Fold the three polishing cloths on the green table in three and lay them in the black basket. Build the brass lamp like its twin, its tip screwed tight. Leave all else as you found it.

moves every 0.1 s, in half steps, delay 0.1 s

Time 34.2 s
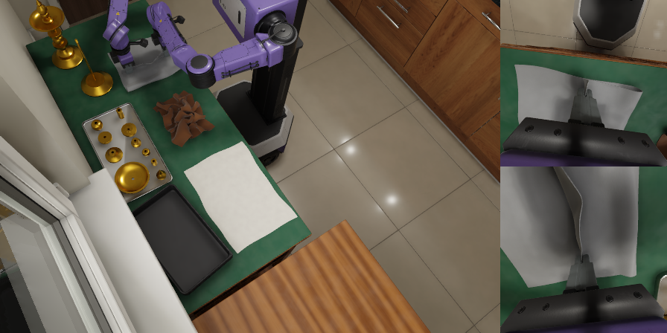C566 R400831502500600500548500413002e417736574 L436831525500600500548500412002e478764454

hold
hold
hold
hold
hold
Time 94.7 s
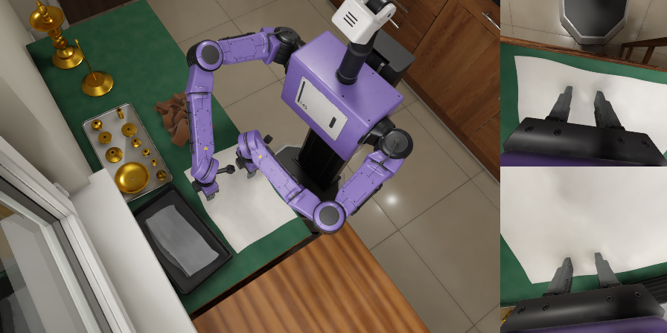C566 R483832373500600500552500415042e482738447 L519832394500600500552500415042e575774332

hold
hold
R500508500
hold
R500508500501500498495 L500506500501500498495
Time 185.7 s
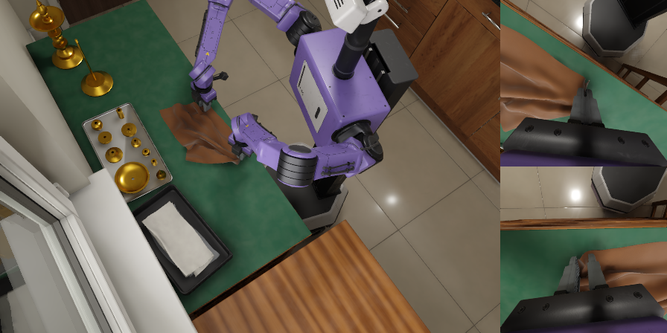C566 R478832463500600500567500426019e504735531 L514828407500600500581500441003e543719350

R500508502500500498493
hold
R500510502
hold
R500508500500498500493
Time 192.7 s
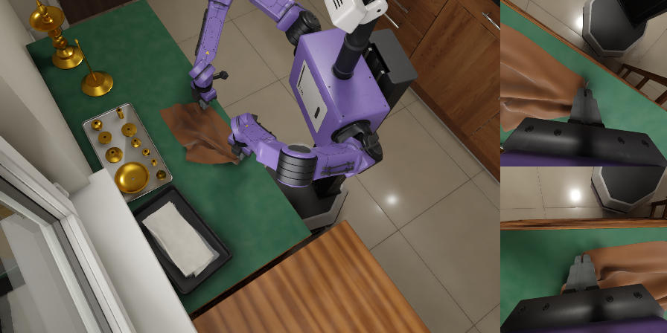C566 R478831463500600500567500426002e504734531 L514828407500600500581500441003e543719350

hold
hold
hold
R496486497500502500500 L496488497500504500500
R493468496498504500500 L493476494500510500500
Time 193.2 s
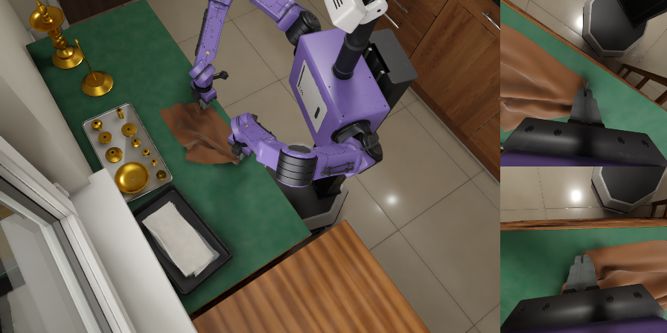C566 R478831463500600500566500425002e504734531 L514828407500600500581500441003e543719350

R489446494498508500500 L487458491502516500500
R487434491500512500500 L484446489500520500500
R488426489500512500500 L478438485500522500500e525490468
R488426489500514500500 L475436483500524500500e522494470
R488428489500514500500 L473438480500524500500e522496470
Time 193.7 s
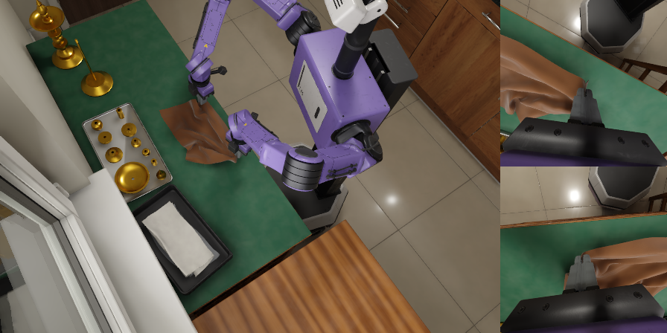C566 R476820462500600500561500421002e506730532 L511819406500600500574500432003e547717346

R487430491500516500500 L471436480500524500500e521492478
R488430489500516500500 L469434479500522500500e520492480
R490432490500516500500 L468432477500522500500e520492482
R492434488500516498500 L466432475500522500500e517494485
R492434488500516498500 L464434474498522500500e515496487
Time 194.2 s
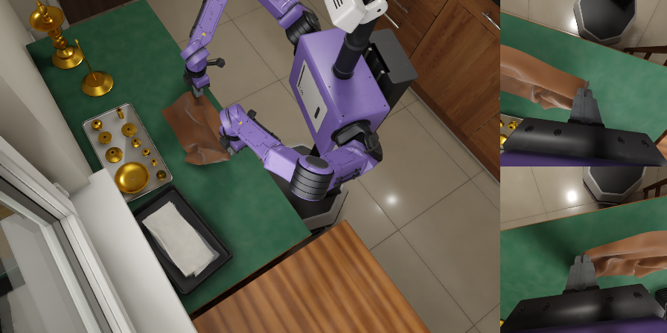C566 R473804460500600499552499415002e509725532 L504804401500600501561501421003e552716340

R492434488500516500500 L464434474498522500500
R492436488502516500500 L462434474500522500500
R494436489500516500500 L462434474500522500500
R495436487500518500500 L462434474500522500500
R495436487500518500500 L462436474500524500500e500498500
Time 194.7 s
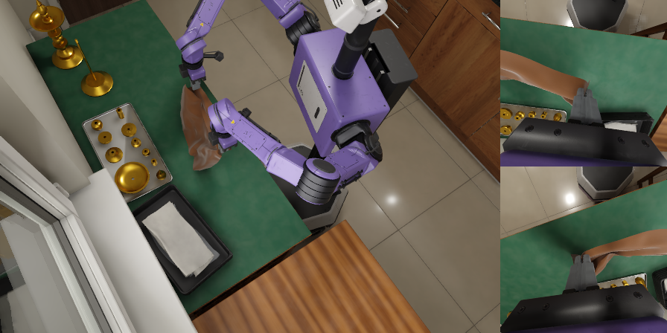C566 R471790457500600500541500409002e511719529 L496790395500600501546501411003e554715338

R495436487500520500500 L462436474500524500500e498500500
R497436485500520500500 L462438474500524502500e495502503
R499436485500520500500 L462438474498524502500e494500507
R499438484500518500500 L460438474498524502500
R501440484500518500500 L460438476500522500500
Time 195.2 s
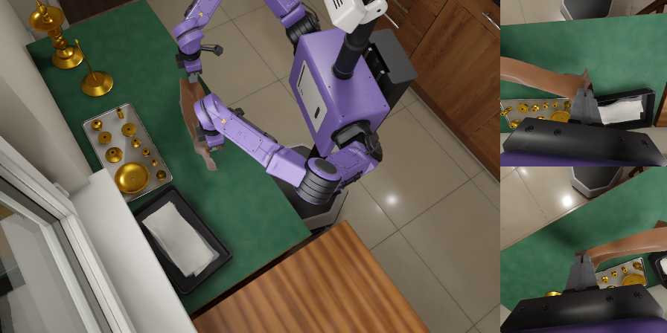C566 R470775454500600499527499404002e513714526 L488776390500600501530501405003e554714338

R499450485500516500500 L468450479500518500500
R500462490500512500500 L475464485500514500500
R501478494500508500500 L486480491
L495490497500504500500
hold
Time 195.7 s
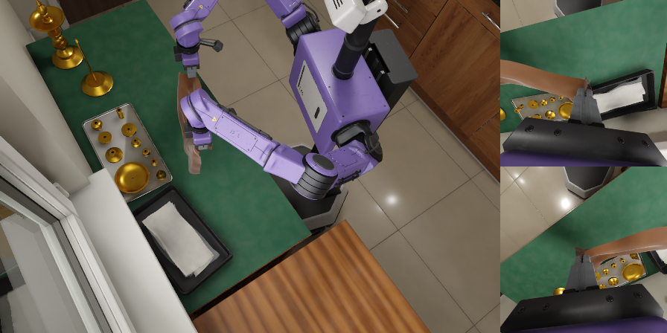C566 R470765451500600499517499401002e514710523 L481765385500600501517501401003e553714341

hold
hold
hold
hold
L500500500
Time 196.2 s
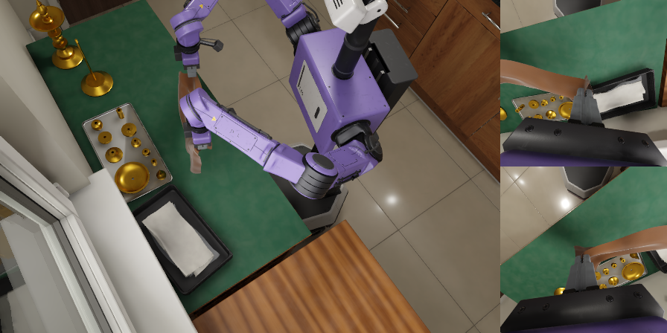C566 R470765451500600499516499401002e514710523 L481765385500600501516501401003e553714341

hold
hold
hold
hold
hold
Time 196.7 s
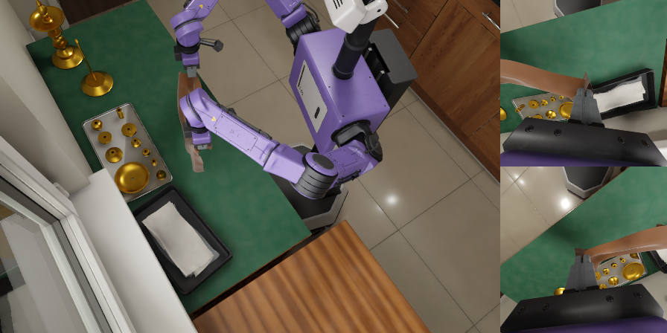C566 R470765451500600499516499401002e514710523 L481765385500600501517501401003e553714341

hold
hold
hold
hold
hold
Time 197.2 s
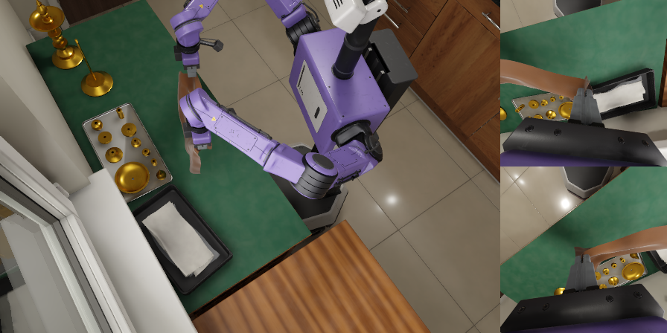C566 R470765451500600499516499401002e514710523 L481765385500600501517501401003e553714341

hold
hold
hold
hold
hold
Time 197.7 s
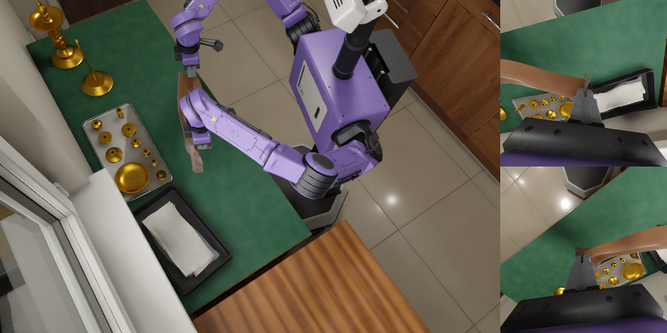C566 R470765451500600499516499401002e514710523 L481765385500600501517501401003e553714341

hold
hold
hold
hold
hold
